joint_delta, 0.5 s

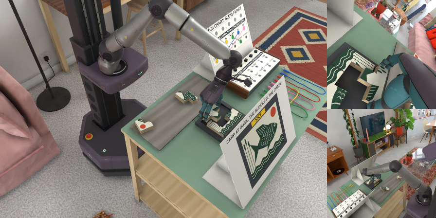R joints -29 44 -13 72 -26 80 118, 592 93 812, 0 -1 -100, -2 -100 1, 85, tips 15 -3 124, 24 97 125, 6 97 125, -11 42 56, -22 42 51. Torso joints 497. Base. Camera 955 -614 1725, -43 48 -76, 74 68 1

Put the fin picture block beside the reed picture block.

R503513500498501489503485t500514501i499493501m500493500r500500500l500500500 B500500500
